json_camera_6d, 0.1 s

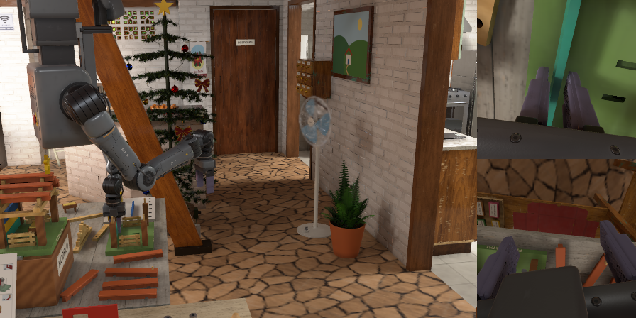R -141 117 2020, 1 97 25, 46 21 -86, 94. L -550 318 2162, 2 97 25, 99 -6 16, 20. Base. Camera 1692, -1 -97 -25
{"right": {"position": [-0.141, 0.117, 2.020], "rotation": [0.888, -0.125, 0.443, 0.460, 0.214, -0.861], "gripper": 0.094}, "left": {"position": [-0.550, 0.318, 2.162], "rotation": [-0.169, -0.240, 0.956, 0.986, -0.056, 0.160], "gripper": 0.020}, "base": [0.000, 0.000, 0.000]}

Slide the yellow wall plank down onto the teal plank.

{"right": {"position": [-0.141, 0.117, 2.020], "rotation": [0.888, -0.125, 0.443, 0.460, 0.214, -0.861], "gripper": 0.094}, "left": {"position": [-0.551, 0.300, 2.159], "rotation": [-0.168, -0.240, 0.956, 0.986, -0.057, 0.159], "gripper": 0.020}, "base": [0.000, 0.000, 0.000]}
